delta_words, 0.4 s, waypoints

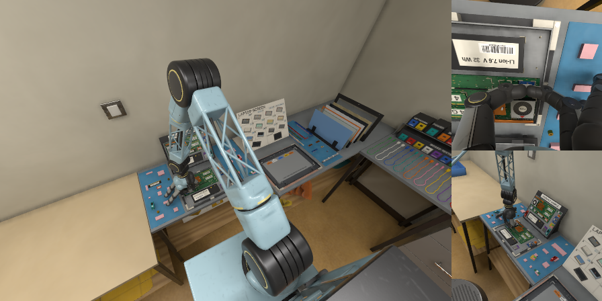R -230 923 538, -1 100 -1, -87 -1 -49, 0, tips 0 -12 156, 30 124 157, 0 8 158, -30 120 161. Base. Camera 934, 0 72 69, 100 0 0

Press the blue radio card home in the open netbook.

R left 3 up 15 near 1 tipaway 0 open 26t500487502i500500500m500515502r500506495 B500500500
